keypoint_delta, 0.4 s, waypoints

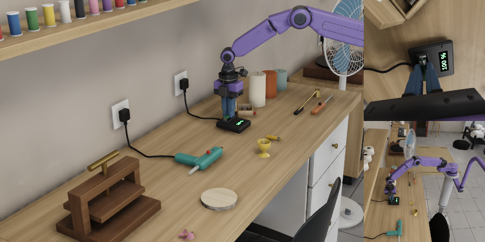R 140 678 1668, 0 100 0, 83 0 -56, 13. Camera 732, -2 39 92, 100 4 0

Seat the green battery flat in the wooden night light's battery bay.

R500491500511499493489499507
